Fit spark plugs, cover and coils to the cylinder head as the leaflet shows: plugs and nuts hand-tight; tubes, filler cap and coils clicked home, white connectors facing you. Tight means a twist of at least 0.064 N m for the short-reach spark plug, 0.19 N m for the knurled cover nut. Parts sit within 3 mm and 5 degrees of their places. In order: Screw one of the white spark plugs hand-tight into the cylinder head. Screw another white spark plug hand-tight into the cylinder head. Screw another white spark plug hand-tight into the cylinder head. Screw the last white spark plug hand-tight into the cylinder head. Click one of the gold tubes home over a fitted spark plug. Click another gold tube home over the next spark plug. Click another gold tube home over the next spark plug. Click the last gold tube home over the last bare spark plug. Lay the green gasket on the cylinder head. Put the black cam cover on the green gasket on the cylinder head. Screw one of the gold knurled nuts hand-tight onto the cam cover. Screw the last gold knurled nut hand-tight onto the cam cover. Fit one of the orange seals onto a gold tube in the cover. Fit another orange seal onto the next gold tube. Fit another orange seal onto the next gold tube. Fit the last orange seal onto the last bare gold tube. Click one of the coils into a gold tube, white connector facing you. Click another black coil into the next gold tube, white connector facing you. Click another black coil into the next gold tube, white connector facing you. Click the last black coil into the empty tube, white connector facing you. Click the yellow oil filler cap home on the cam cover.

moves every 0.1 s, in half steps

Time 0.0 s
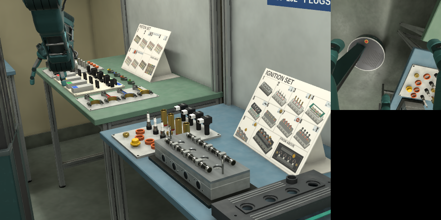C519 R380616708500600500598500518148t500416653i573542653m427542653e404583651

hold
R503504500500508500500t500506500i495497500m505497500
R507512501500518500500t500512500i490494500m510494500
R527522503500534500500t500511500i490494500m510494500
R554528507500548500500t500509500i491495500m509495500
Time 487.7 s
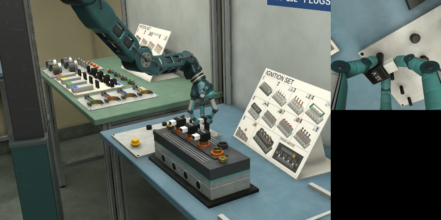C519 R528661689500600500416500554035t500475652i522513652m477513652e470587651

R500474500
R503450494
R504432463
R504430422500498500500t500508497m509494496
R506440391t500509497i490494496m511493495
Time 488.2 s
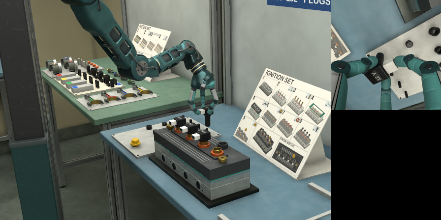C519 R529647678500600500415500553034t500475652i522513652m477513652e467592644

R507452378t500510496i489493495m512492494
R507460372i488493495m513492494
R507462372499502501500
R505464374
R505464374t500510496
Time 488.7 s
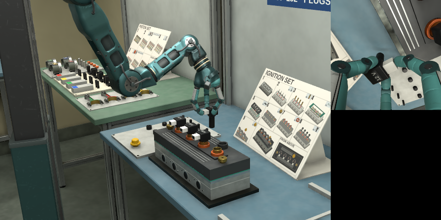C519 R530637646499600501416499554034t500475652i521512652m478513652e461601626

R505464374
R504462372
R502466371499500499500
R502468371500500497500
R500474371
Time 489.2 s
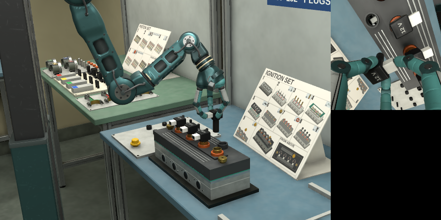C519 R530628612500600501416500554034t500475652i521512652m478513652e459603614

R497476371499502499500
R493484373
R490490379i489493495m512491494
R489500403m512491494
R492506435499498501500m512491494
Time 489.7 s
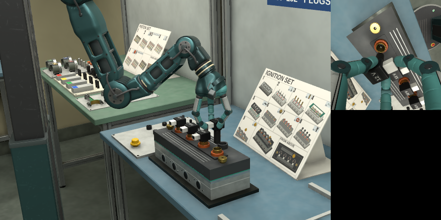C519 R528626583500600501416500554034t500475652i521512652m478513652e458603605

R496506469m512491494
Rm512491494
R500500500m512491494
Rm512491494
R500502500499500499500m512491494
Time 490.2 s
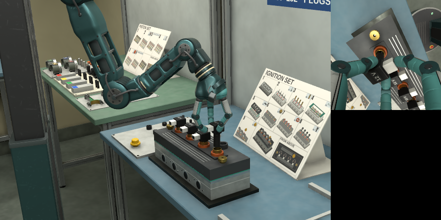C519 R528627580500600500416500554034t500475652i521512652m478513652e458603603

R499514501498502496500m512491494
R497532503497504494500m512491494
R497548503m512491494
R499554501m512491494
R500544500m512491494
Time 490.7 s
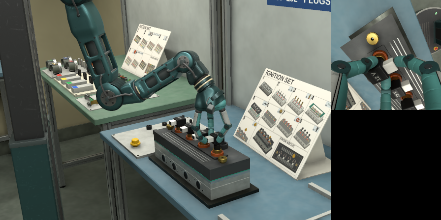C519 R527637580502600499417502555034t500475652i521512652m478513652e453605605

R500530500m512491494
R500522500m512491494
R497518500m512490494
R499512501m511491494
Rm511491495
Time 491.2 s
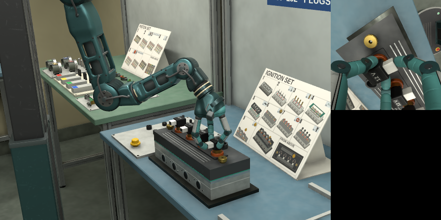C519 R527641580503600499417503555033t500475652i521512651m478513651e451605606

Rm511491495
Rm511491495
R500508500i489493496m511490495
R500502500m511490495
R500494500i489493496m511490495
Ri489493495m511490495
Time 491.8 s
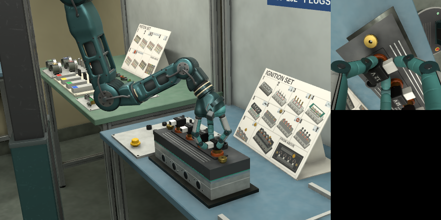C519 R527640580502600499417503555033t500475652i521512652m478513651e451605606

Ri489493495m511490495
Ri489493495m511490495
Ri489493495m511490494
Rt500508497i492495496m508492496
R501498501t500503499i497498499m503497499
R501500501t500499500i501500500m499500500
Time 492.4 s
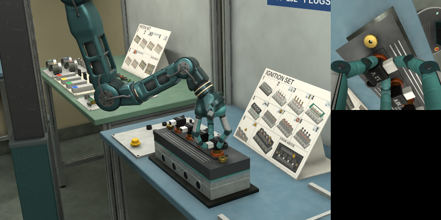C519 R527640580502600499417502555034t500475652i522513652m477513652e451605606

Rt500499500m499501500
Rt500498500i501501500m498501500
R500502500t500498500i502501500m498501500
Rt500494500i505503500m495503500
Ri506503500
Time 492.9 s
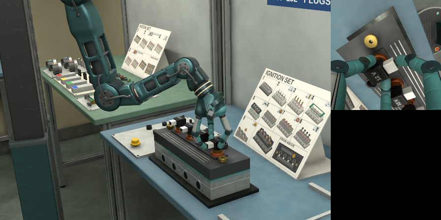C519 R527640580502600499417503555042t500471652i525514652m474515652e451605606

Ri504502500m497501500
R497500500
hold
R499500501
hold
hold
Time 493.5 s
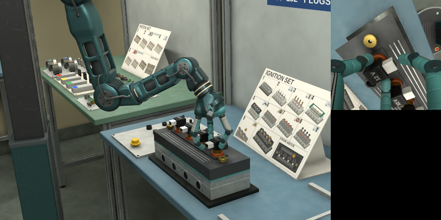C519 R527641581502600499417503555049t500467652i529517652m471516652e450605606

hold
R499478501
R493456507500498500500t500502500i498499500m501499500
R476448535500494500500t500501500
R454454567500492500500t500505499i493496498m506497499
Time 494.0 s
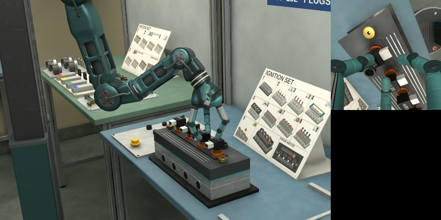C519 R524632585503600499415503553047t500468652i527516652m472516652e451605606

R437470591500490500500t500502500i498499500m502499500
R427486602500490500500t500504499i496498499m504498499
R425498605499490501500t500500501i501501501m500500501
R425502605500490503500t500502499i497498499m503498499
R426504600501488501500t500499501i502501501m499501501
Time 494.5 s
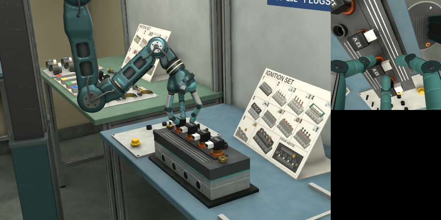C519 R506629611503600498411504545038t500472652i523513652m476514651e435607610

R426506600501488501500
R423512600503488503500i502501501
R423516600503488503500
R426528597503488503500
R428542595502488504500
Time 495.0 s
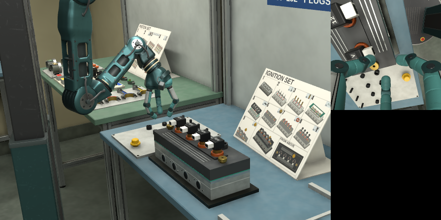C519 R487634637503600498406503535042t500471653i525515652m475515652e426606604

R428552592503488506500
R430556590503488506500
R428560589502488504500
R428562589503486503500
R432564585503486503500
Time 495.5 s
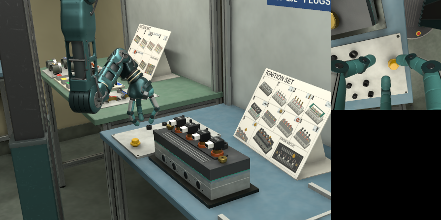C519 R469649660501600499403501524042t500471653i525515652m475515652e431607603

R438564576503488503500
R453556557501490501500
R469544537501492501500
R486524517
R495508506
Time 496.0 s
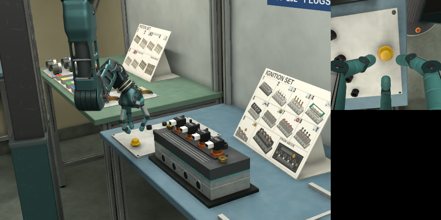C519 R460659671500600500402501518042t500471653i525515652m475515652e433607609

hold
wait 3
R503500500
hold
hold
hold
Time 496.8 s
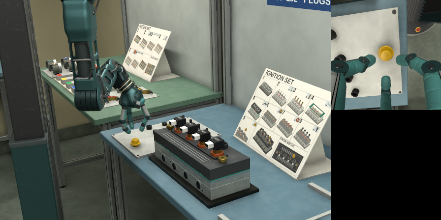C519 R460659671500600500402500518042t500471653i525515652m475515652e433607609

R500524500
R500548500t500503500i498499500m502499500
R501556499t500506500i496497500m504498500
R501546499m504498500
R500528500t500506500i496497500m504497500
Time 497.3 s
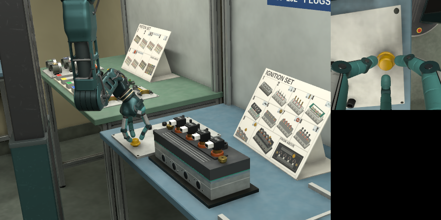C519 R460669671500600500402500518034t500476653i522513653m478513652e433607609

Rt500506500i496497500m504497500
Rt500506500i496497500m504497500
Rt500506500i495497500m504497500
Rt500502499i498499499m502499499
Rt500506497i492496496m508496496
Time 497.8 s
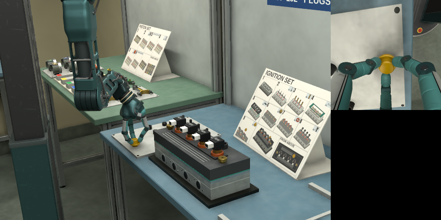C519 R460670671500600500402500518025t500481653i519511653m481511653e433607609

R500496500t500511494i486492492m514492492
R503478497t500514493i483490491m517490491
R508454494500502503500
R526432478500506503500t500512494
R548416460499510501500
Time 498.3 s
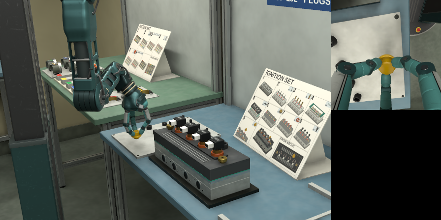C519 R464660668499600500402499520022t500483652i517510652m482510652e433607607

R565414445499510501500
R573420437500510500500
R577426432499510499500
R578428431497510497500
R580428432497510497500
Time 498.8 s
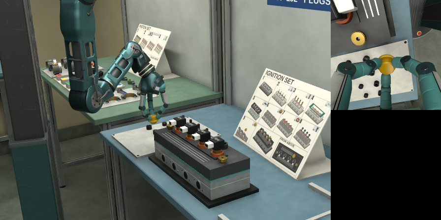C519 R483639651499600500404499529022t500483652i517510652m482510652e431607606

R580430429497510497500
R582436426497508497500
R585444423499508499500
R589460419499510499500
R593476415497510497500
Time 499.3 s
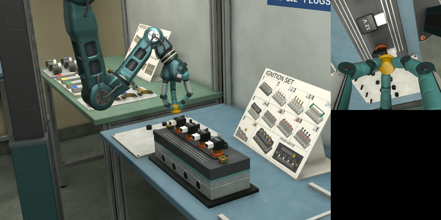C519 R504625631499600500407499537022t500483652i517510652m482510652e439607613

R593490412497510497500
R593496412499510499500
R593504412499510499500
R592512410499508499500
R586528413499508499500
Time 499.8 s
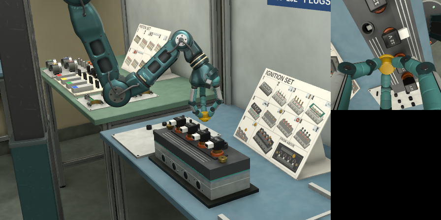C519 R527626607499600500410499545022t500483652i517510652m482510652e455604612

R578540422500508497500
R556544443500508497500
R533540465
R514526485
hold
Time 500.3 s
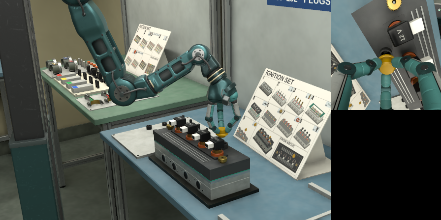C519 R537635596500600500412500548022t500483652i517510652m482510652e461602608

R501500501500502500500
R501500501
hold
R500502500
R500512500
